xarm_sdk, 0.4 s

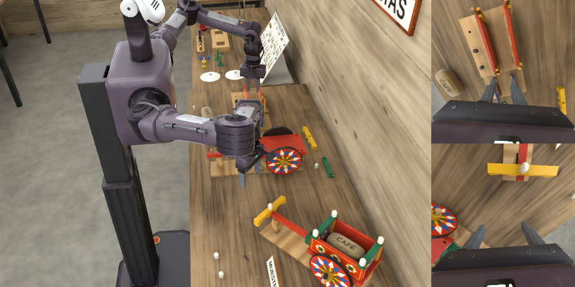R 380 -140 149, 0 1 -100, -65 -76 -1, 80. L 465 450 152, 0 0 -100, 94 -34 0, 32. Base. Camera 252 -1208 1153, 1 79 -62, 100 -6 -5
right.set_servo_cartesian([380.1, -140.2, 149.5, -179.7, 0.1, -40.5])
right.set_gripper_position(618)
left.set_servo_cartesian([465.5, 449.9, 152.5, 179.9, -0.3, 70.3])
left.set_gripper_position(251)
base.move(0.0, 0.0, 0.0)

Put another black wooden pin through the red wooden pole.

right.set_servo_cartesian([380.5, -140.6, 149.5, -180.0, -0.1, -40.9])
left.set_servo_cartesian([405.8, 532.3, 117.8, 179.8, -0.3, 62.6])
base.move(0.1, 0.0, 0.0)
